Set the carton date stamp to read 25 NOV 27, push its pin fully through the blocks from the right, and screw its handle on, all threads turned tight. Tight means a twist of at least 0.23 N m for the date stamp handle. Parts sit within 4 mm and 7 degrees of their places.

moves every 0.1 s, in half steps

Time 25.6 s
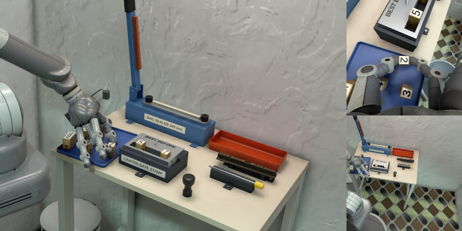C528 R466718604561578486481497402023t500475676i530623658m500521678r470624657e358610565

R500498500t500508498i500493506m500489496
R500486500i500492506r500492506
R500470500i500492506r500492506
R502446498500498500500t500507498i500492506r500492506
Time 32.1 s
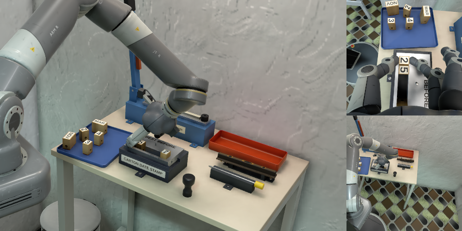C528 R487708597447578534552498585023t500476675i530595676m500521678r470594676e447592570

R500488500
R496474500500502500500
R484466503500510500500i500510495m500502500r500510495
R471466510500520500500t500499500i500519489r500517491
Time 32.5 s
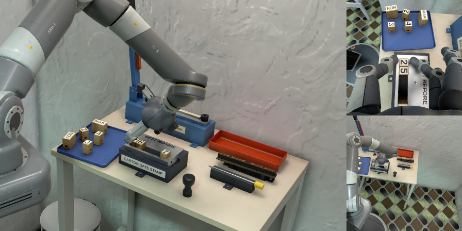C528 R486703597449578536555498583027t500473675i530597675m500524678r470596676e444588568

R447478518502536498500t500499500i500520488m500502500r500520488
R430492524502548498500t500498500i500518488r500516489e411450491
R414500527502556498500i500511492r500514490e395450487
R410500532502562498500i500508494r500510492e386446475
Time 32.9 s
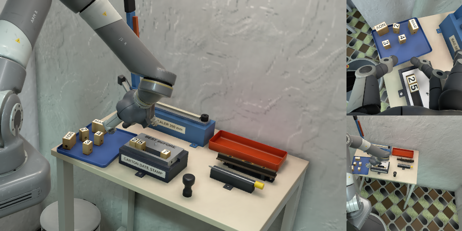C528 R472701603465578552580496560031t500472675i530620661m500526678r470618662e426577565

R410500532500562496500i500505496e390442459
R414500529500558496500e411436439
R418504529502556496500e434444435
R424510526500552498500r500501499e438462449
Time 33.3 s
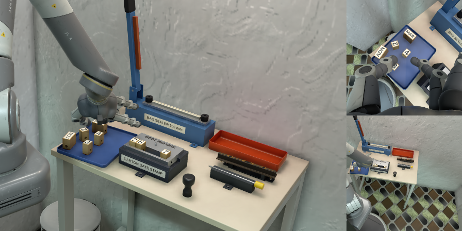C528 R453701609494578562598494517031t500471675i530625657m500526678r470624657e406564553

R428516526498548498500e427484468
R430526526500546496500e408510486
R434532526500544496500e392530499
R450528520500534498500e404534502
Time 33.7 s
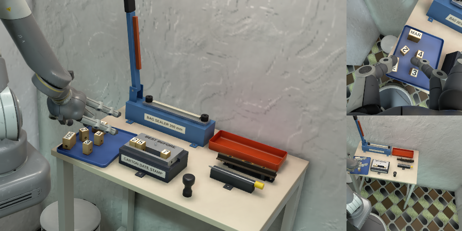C528 R438707614517579559598493481031t500471675i530625657m500526678r470625657e387565549

R467518515500522498500
R485510509
hold
R502500502502500500500
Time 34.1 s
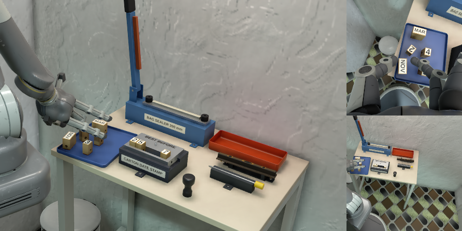C528 R434709616524579557596492472031t500471675i530625657m500526678r470625657e378568549

hold
R500500500500500500500
hold
hold
R500510500
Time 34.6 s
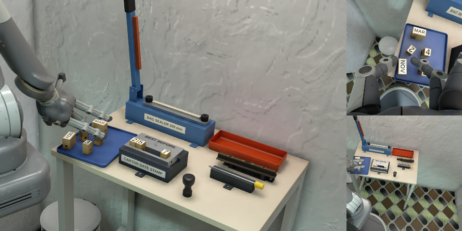C528 R434709616524578557596492471031t500471675i530625657m500526678r470625657e378569549

R500526500
R500536500
R500538500t500501500m500498500
R500530500t500504500m500496500
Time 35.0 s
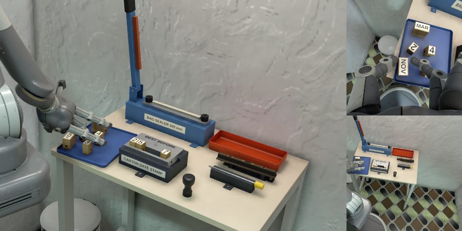C528 R434716616524578557596492471031t500471675i530625657m500526678r470625657e376575555

R500516500
R502506498t500504500m500496500
Rt500504500m500496500
Rt500500501
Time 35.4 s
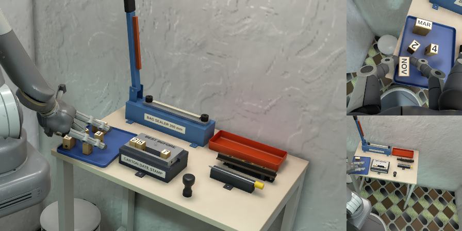C528 R434719616524578557596492472023t500475676i530625657m500522678r470625657e376577556

Rt500501500m500497499r500499501
R500498500t500504498i500496503m500492497r500494505
R500488500t500507497i500492507m500489496r500493506
R500472500i500492506r500492506e500476478
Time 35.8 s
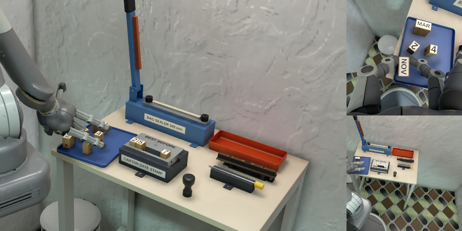C528 R434718616524578557596492472021t500476675i530621660m500520677r470620660e376576556

R504444498500498500500t500507498i500492506r500492506e513452459
R508420497500496500500i500492506r500492506
R525418490500486500500i500492505r500492505
R546428480500474500500i500492505r500492505
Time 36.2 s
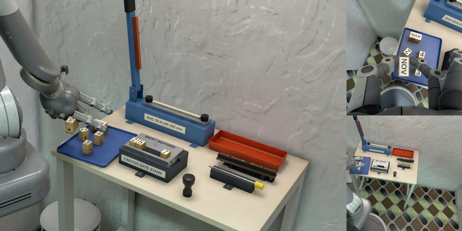C528 R438701614519578559597492479021t500476675i530609669m500520677r470609668e385562544

R560454477500466500500i500492505r500492505e598454472
R564480475500464500500i500492505r500492505e584482499
R562494475500464500500i500492504r500492505e581496513
R568498474500460500500r500492504e584506521
